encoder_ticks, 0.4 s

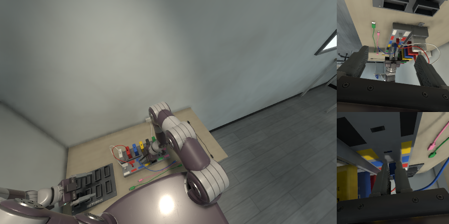R joints -9 75 11 102 -75 -47 -11, 369 18 53, 0 72 -70, -100 -1 0, 15. L joints 50 29 43 99 -133 -49 -2, 298 281 192, 16 -67 -73, 99 8 13, 94. Torso joints 847. Base. Camera 13 -29 914, 61 -26 -75, -39 -92 0
1951,2899,2175,3203,1198,1509,1928,15,2615,2379,2539,3176,533,1495,2024,94,847,0,0,2048

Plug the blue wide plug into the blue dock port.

1945,2916,2177,3187,1209,1518,1924,0,2614,2378,2538,3176,533,1494,2027,94,846,0,0,2048
